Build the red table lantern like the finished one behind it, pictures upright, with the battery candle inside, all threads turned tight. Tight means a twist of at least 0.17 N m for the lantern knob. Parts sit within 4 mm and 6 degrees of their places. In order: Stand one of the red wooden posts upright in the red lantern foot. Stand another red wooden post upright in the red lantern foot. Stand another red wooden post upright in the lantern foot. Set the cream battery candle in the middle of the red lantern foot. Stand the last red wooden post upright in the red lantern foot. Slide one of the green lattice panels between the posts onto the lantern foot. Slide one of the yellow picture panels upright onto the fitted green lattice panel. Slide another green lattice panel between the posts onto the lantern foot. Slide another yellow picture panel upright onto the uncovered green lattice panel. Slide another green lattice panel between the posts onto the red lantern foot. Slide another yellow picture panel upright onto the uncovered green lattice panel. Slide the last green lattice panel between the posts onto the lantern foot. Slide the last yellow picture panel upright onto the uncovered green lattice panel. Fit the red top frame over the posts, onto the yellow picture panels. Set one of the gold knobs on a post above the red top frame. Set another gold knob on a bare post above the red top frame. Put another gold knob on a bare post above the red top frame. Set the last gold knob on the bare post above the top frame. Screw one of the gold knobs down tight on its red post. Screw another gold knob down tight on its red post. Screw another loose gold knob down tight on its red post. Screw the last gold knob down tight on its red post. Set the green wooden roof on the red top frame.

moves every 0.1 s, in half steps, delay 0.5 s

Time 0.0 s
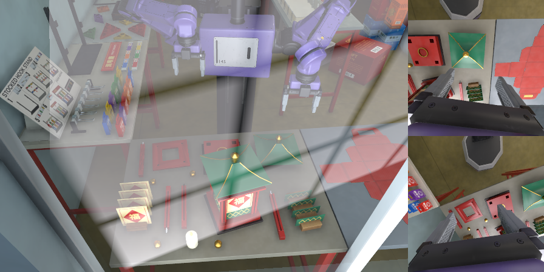C544 R481660510500600500599500486094e422615569 L580674467500600500599500485094e622606538

hold
R500494500 L500494500
R500482500e500482500 L500482500e500482500
R500462500e500464500 L500464500e500464500
R500444500e501446501 L500444500e499446501
R500434500e503438503 L499434501e499440501
R500434500e503438503 L500432500e499440501
R500436500e501440501 L500436500e499440501
R500442500e500442500 L500442500e500442500
R500446500e499444499 L500446500e500442500
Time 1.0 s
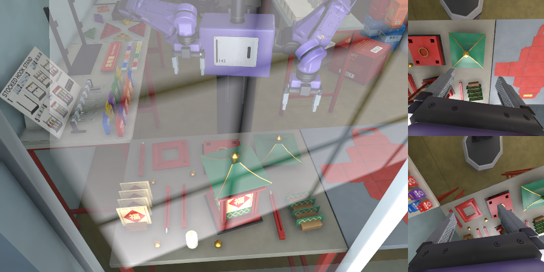C544 R481658510500600500599500486094e422613569 L580672466500600500599500485094e622604538

R501456501e494448497 L500456500e503446497
R500472503 L501472501
hold
hold
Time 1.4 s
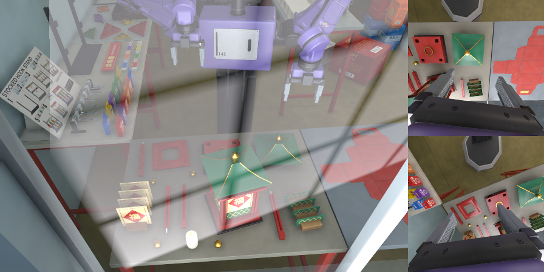C544 R481648510500600500599500486094e423604569 L580662467500600500599500485094e622595539

hold
hold
B500500495
B500500486
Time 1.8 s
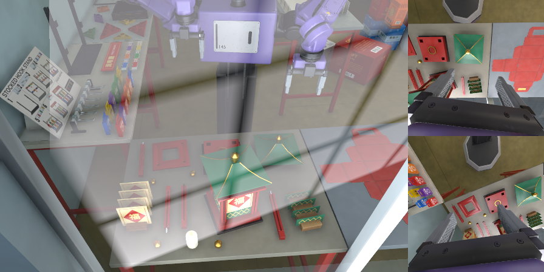C544 R481640510500600500599500486094e422595569 L580654467500600500599500485094e622586538

B500500475
L496498499 B500500464
B500500455
R496500502 L494498500 B500500445
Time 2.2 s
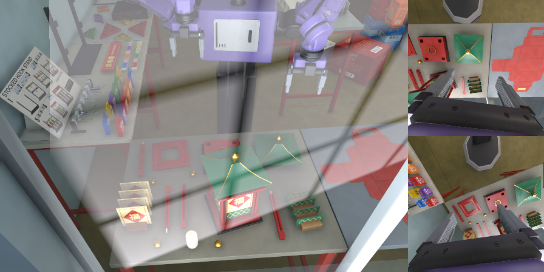C544 R481640510500600500599500486094e422595569 L580654467500600500599500485094e622586538

B500500438
B500500430
L499500501 B500500425
B500500420
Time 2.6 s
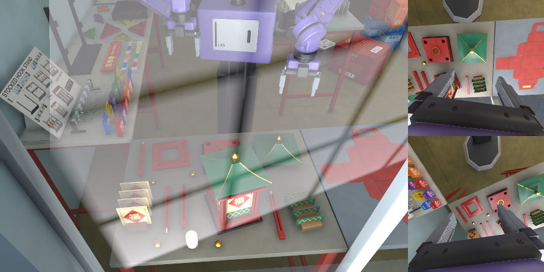C544 R476640513500600500598500480094e421595575 L572654464500600500598500479094e618586533

L497500500 B500500416
B500500414
B500500412
B500500413
